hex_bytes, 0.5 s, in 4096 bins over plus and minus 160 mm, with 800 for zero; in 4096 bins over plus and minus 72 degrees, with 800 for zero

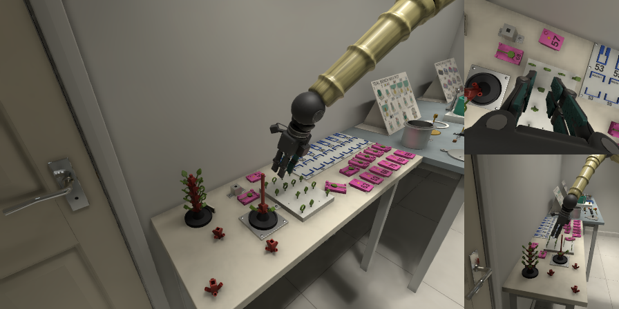R 145 390 637, -20 94 27, 80 0 60, 30. Camera 506, -3 46 89, 100 7 0

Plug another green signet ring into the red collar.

77F85E9717F7807820BA7
